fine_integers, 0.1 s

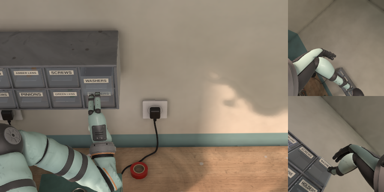R 343 -619 1372, 77 -63 -8, 6 -6 100, 26, tips 13 20 105, 18 58 105, 4 59 105. L 270 103 1578, 10 -98 16, -99 -10 3, 81, tips 13 10 103, 18 -89 104, 3 -89 105. Camera -377 -83 2245, 51 -51 -69, -71 -70 -1
34306,-61920,137183,15392,7221,6732,2589,1253,2005,10476,1769,5836,10532,350,5872,10548,26970,10258,157816,11719,-10181,13389,8060,1268,1025,10334,1784,-8896,10429,342,-8945,10527

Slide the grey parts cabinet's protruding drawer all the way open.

34320,-61924,136914,15395,7174,6650,2644,1254,1930,10422,1767,5858,10536,352,5866,10552,26882,10297,157825,11703,-10190,13400,8060,1268,1025,10334,1784,-8896,10429,342,-8945,10527
